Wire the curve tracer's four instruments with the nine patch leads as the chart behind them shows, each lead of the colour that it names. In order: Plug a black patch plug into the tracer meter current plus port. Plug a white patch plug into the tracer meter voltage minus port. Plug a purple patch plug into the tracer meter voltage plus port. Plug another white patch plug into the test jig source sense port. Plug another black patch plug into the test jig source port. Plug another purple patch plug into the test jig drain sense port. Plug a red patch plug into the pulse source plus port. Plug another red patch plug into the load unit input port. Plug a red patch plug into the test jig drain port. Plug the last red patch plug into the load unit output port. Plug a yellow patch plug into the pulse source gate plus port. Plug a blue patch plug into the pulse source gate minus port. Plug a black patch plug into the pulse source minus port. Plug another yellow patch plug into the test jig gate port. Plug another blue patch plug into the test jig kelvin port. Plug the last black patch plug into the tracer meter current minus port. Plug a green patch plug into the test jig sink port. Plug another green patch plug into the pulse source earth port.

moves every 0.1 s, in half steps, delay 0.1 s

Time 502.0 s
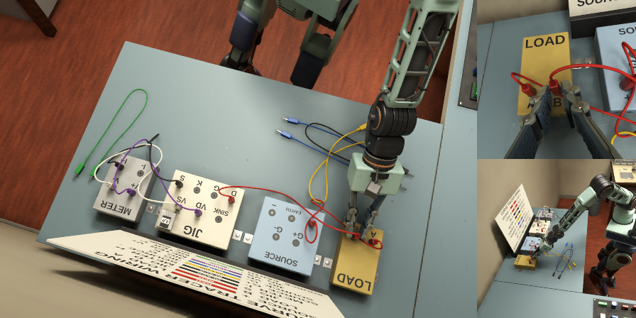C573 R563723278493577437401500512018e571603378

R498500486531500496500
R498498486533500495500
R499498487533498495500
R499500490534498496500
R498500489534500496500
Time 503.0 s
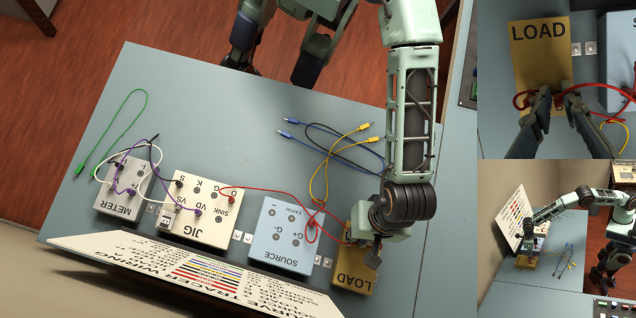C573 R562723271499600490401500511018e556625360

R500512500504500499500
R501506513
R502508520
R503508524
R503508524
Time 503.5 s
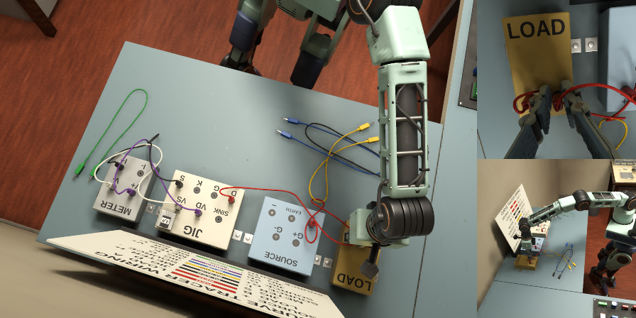C573 R562724272500600496401501511018e554629358

R504506523
R505506520
R502506514499500501500
R502504509487500504500
R501500504474500504500
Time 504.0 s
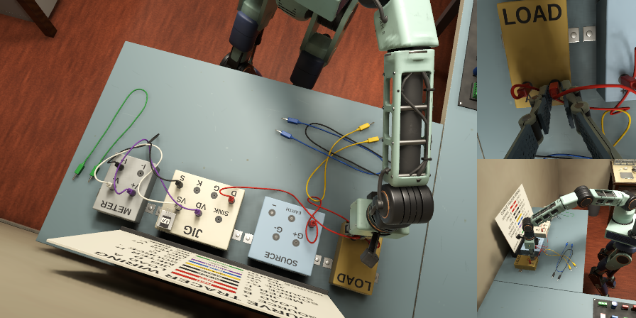C573 R562724276500600495401501512018e556622361

R500498503467500505500
R500496503464500505500
R501496501464500505500
R501494501464500505500
R499494501466500504500
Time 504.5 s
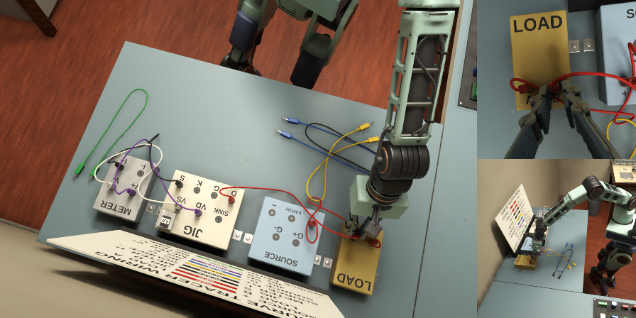C573 R563724277497594466401501512018e563607371

R500494503466500504500
R500496503466500504500
R501496504467500505500
R501496501480500505500
hold
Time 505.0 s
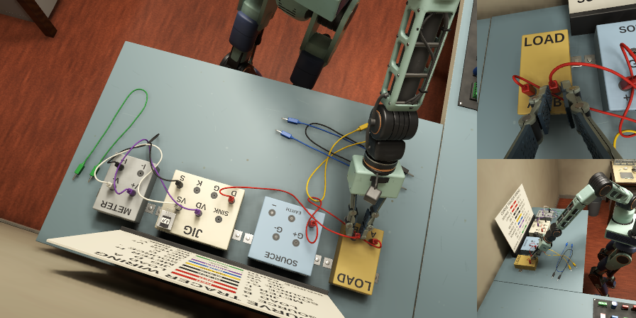C573 R563723277494578438401501511018e570602378

hold
R500500500500500500482
R500500500
hold
hold
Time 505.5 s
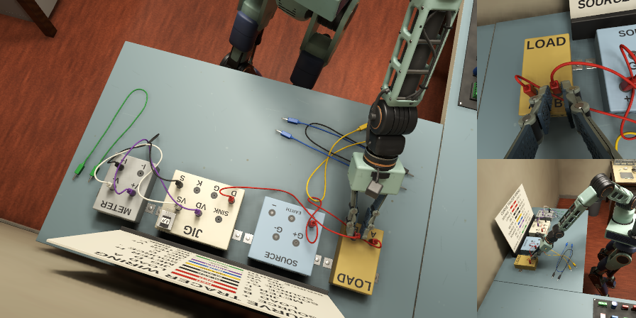C573 R563722278493576436401500511018e571602379

hold
hold
hold
hold
hold
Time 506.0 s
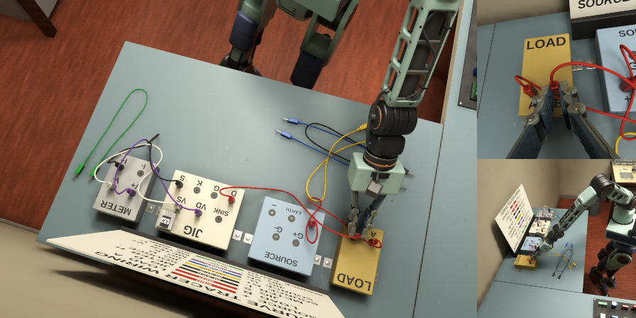C573 R563722277493576436401500511011e571602379

hold
R500506500
R500512500
R500522500501500499500
R500528500504500499500
R500532500506500500500
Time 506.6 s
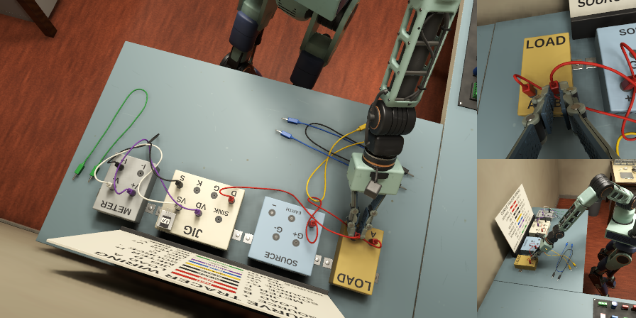C573 R563724277493576436401501511011e571603378

R500532500
R500534500
hold
R500534500508500500500
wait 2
R500520500506500500500
R500508500
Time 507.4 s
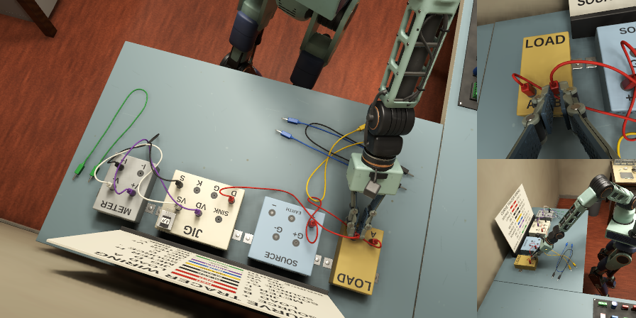C573 R563724277493576435401501512011e571604378

R500498500503500500500
R500492500
R500494500
R500496500
hold
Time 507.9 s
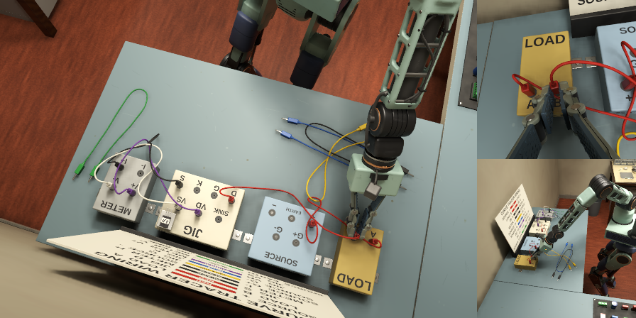C573 R563724277493577436401501512011e571603378

hold
hold
hold
R501492501
hold
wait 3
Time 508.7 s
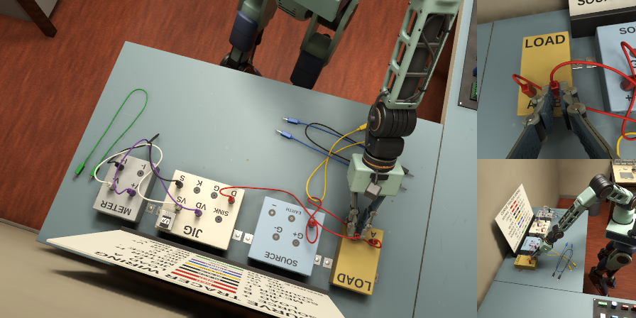C573 R563724277493577437401500512011e571603378

R500504503500500500500
R500514500
R500526500503500500500
R500534500506500500500
R500534500
R500532500
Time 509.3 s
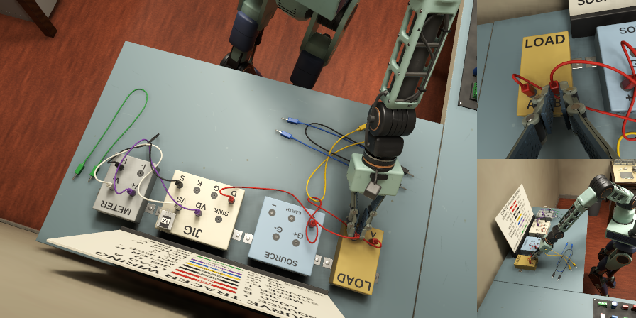C573 R563724277493576436401501512011e571604378

R500518500506498500500
R500504500503498500500
R501496501
R501492501500500500500
hold
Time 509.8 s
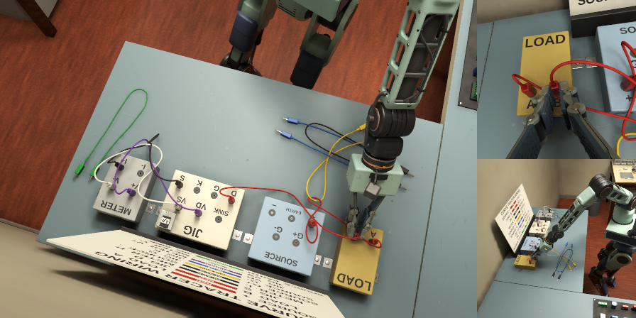C573 R563724277493577437401501511011e571603378

hold
hold
R500492503497500500515
hold
hold
hold
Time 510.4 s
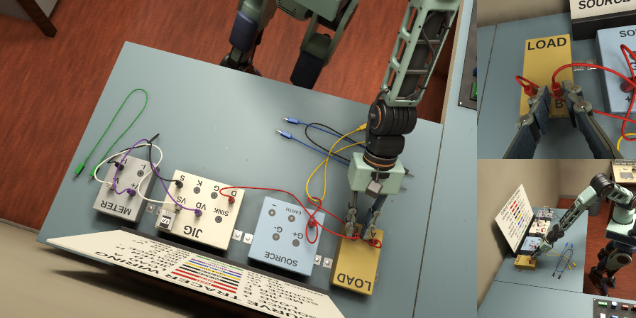C573 R563722277493576435401501511026e571602379

R501492513
R502466533
R499450547507504496500
R494454551518510490500
R488466546525514483500
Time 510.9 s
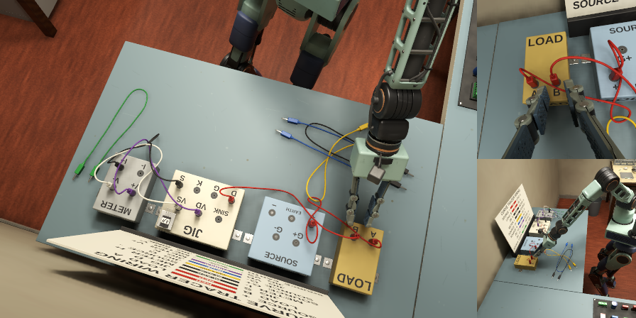C573 R563715285494579439401503513026e570596384

R485480540528516480500
R484486536529518479500
R483488534529518479500
R481490533528516480500e465490494
R478492533528516480500
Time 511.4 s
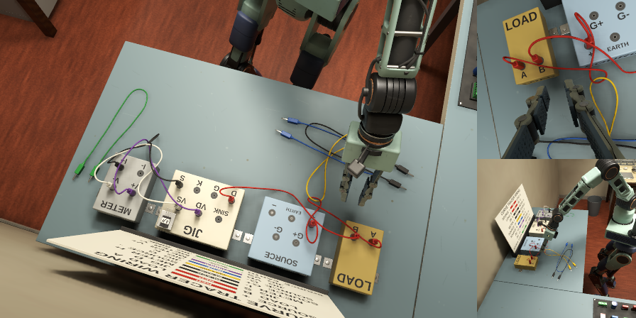C573 R558710295502592461406515531026e558587387

R478496533528516480500
R477496531528516480500
R476498533528516480500
R474500531529518479500
R476500530528518480500
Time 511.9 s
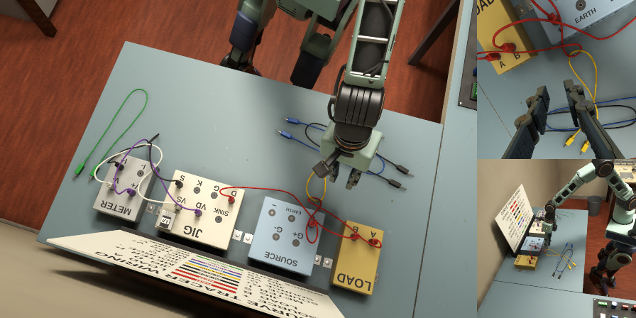C573 R552708304515598484415521549026e549586384

R474502531528516480500
R474502531528516480500
R472502528528516480500
R473502530527516479500
R473504530527516479500
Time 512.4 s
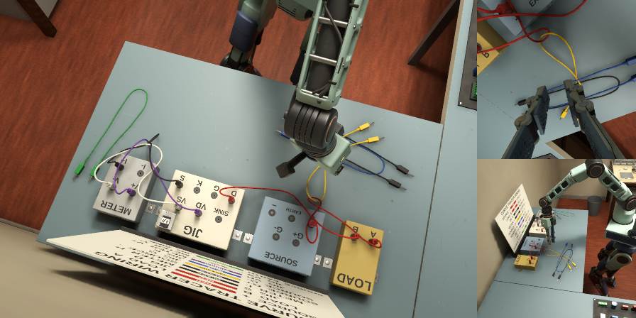C573 R545709312533594506429520567026e539590377

R474504528528516480500
R473504530528516480500
R472504528528516480500
R472502528528516480500
R474504528528518480500e462540475
